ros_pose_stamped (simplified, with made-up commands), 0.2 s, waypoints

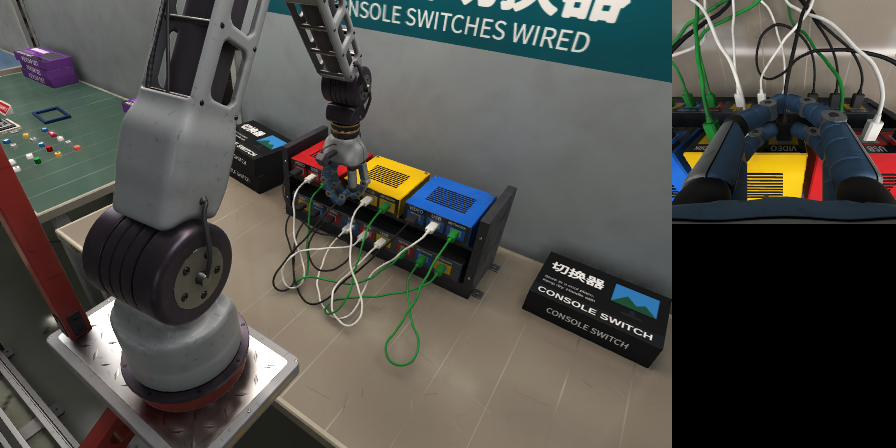R 733 58 972, 1 0 -100, -1 100 0, 0, tips 20 -3 147, 18 7 147, -18 15 145, -18 -15 145. Base. Camera 66 -386 1481, 66 46 -59, 58 -81 2
pose: {position: {x: 0.7329, y: 0.0583, z: 0.9718}, orientation: {x: -0.007, y: 1.000, z: -0.002, w: 0.005}}
gripper: {position: 0.0000}
thumb: {thumb_x: 0.0195, thumb_y: -0.0027, thumb_z: 0.1466}
index: {index_x: 0.0184, index_y: 0.0065, index_z: 0.1471}
middle: {middle_x: -0.0184, middle_y: 0.0147, middle_z: 0.1451}
ring: {ring_x: -0.0184, ring_y: -0.0150, ring_z: 0.1453}
base: {forward: 0.0000, left: 0.0000, turn_left: 0.000}

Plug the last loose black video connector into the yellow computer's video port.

pose: {position: {x: 0.7331, y: 0.0583, z: 0.9738}, orientation: {x: -0.007, y: 1.000, z: -0.001, w: 0.011}}
gripper: {position: 0.0006}
thumb: {thumb_x: 0.0185, thumb_y: -0.0127, thumb_z: 0.1446}
index: {index_x: 0.0184, index_y: 0.0095, index_z: 0.1431}
middle: {middle_x: -0.0184, middle_y: 0.0117, middle_z: 0.1431}
ring: {ring_x: -0.0184, ring_y: -0.0120, ring_z: 0.1433}
